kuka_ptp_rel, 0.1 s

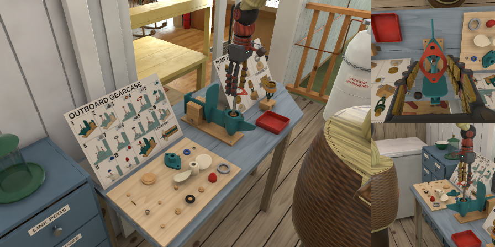R joints 3 20 36 90 0 33 -18, 580 -32 256, 0 0 -100, -25 97 0, 63. Torso joints 413. Base. Camera -74 652 764, 67 -45 -60, -56 -83 0

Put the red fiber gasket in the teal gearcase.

PTP_REL {A1 -0.01, A2 0.49, A3 0.20, A4 -0.24, A5 0.00, A6 -0.46, A7 0.01}
GRIP(59.6)
